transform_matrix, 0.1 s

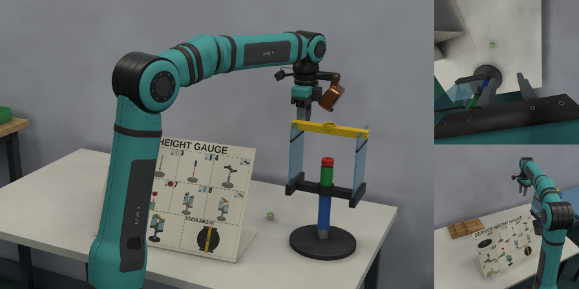R 676 -270 283, -1 0 -100, 100 -2 -1, 44. Camera -1015 -723 840, 87 37 -34, 39 -92 0
matrix: 0.022 1.000 -0.007 0.676 1.000 -0.022 -0.003 -0.270 -0.003 -0.007 -1.000 0.283; gripper: 0.044

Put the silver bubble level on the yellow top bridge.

matrix: -0.106 0.994 0.001 0.670 0.994 0.106 -0.003 -0.242 -0.003 0.001 -1.000 0.223
